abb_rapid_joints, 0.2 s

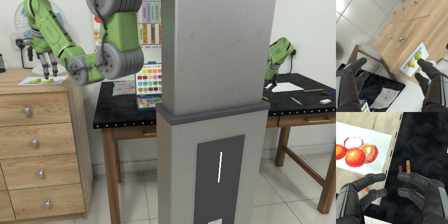R joints 62 -5 66 37 54 -107 59, 391 -589 61, 37 4 -93, 7 -100 -1, 21, tips 18 -19 130, 18 19 130, -18 19 131, -18 -19 131. L joints 30 -2 62 73 58 -135 -129, 541 428 244, 43 11 -90, 79 43 44, 112, tips 18 64 147, 18 -64 147, -18 -64 147, -18 64 147. Torso joints 678. Base. Camera -681 342 506, 86 -33 -39, -36 -93 0
T_ROB_R: MoveAbsJ [61.7,-5.4,65.5,36.7,54.3,-106.7,59.3], vmax, fine, tool0;
T_ROB_R: g_MoveTo 21.2;
T_ROB_R: Set_thumb [18.4,-18.6,130.1];
T_ROB_R: Set_index [18.4,18.6,130.4];
T_ROB_R: Set_middle [-18.4,19.3,130.8];
T_ROB_R: Set_ring [-18.4,-18.7,130.6];
T_ROB_L: MoveAbsJ [30.1,-2.4,61.7,73.0,58.0,-135.4,-129.0], vmax, fine, tool0;
T_ROB_L: g_MoveTo 112.2;
T_ROB_L: Set_thumb [18.3,64.0,146.9];
T_ROB_L: Set_index [18.4,-64.2,146.6];
T_ROB_L: Set_middle [-18.4,-63.9,146.6];
T_ROB_L: Set_ring [-18.4,63.5,147.0];
Set_torso [677.7];
Set_base [0.0,0.0,0.0];

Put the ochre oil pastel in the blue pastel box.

T_ROB_R: MoveAbsJ [64.8,3.9,59.4,31.7,53.9,-105.3,54.4], vmax, fine, tool0;
T_ROB_R: Set_thumb [18.4,-18.7,130.2];
T_ROB_R: Set_index [18.4,18.5,130.3];
T_ROB_R: Set_middle [-18.4,19.4,130.7];
T_ROB_R: Set_ring [-18.4,-18.8,130.5];
T_ROB_L: MoveAbsJ [30.1,-2.4,61.7,73.0,57.9,-135.4,-129.0], vmax, fine, tool0;
T_ROB_L: g_MoveTo 112.0;
T_ROB_L: Set_index [18.4,-64.0,147.2];
T_ROB_L: Set_middle [-18.4,-64.2,146.6];
T_ROB_L: Set_ring [-18.4,63.5,147.1];
Set_base [-0.1,0.1,0.0];
